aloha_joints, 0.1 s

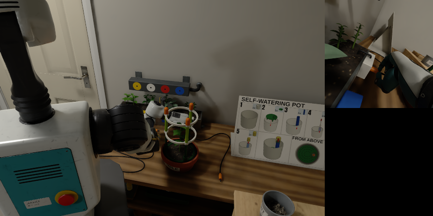R joints 37 14 40 -50 -90 117, 483 -531 52, -2 -45 -89, -44 -80 41, 0, tips 17 38 106, 19 53 108, 6 45 63, -10 43 56, -22 42 51. Torso joints 377. Base. Camera -453 -169 823, 82 -19 -54, -23 -97 0
[0.654, 0.241, 0.691, -0.869, -1.579, 2.046, 0.00, 0.017, 0.038, 0.106, 0.019, 0.053, 0.108, 0.006, 0.045, 0.063, -0.010, 0.043, 0.056, -0.022, 0.042, 0.051, 0.377, 0.000, 0.000, 0.000]

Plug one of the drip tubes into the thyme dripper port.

[0.637, 0.240, 0.720, -0.868, -1.590, 2.037, 0.00, 0.021, 0.056, 0.094, 0.023, 0.035, 0.095, 0.006, 0.045, 0.063, -0.010, 0.042, 0.056, -0.022, 0.042, 0.051, 0.377, 0.000, 0.000, 0.000]
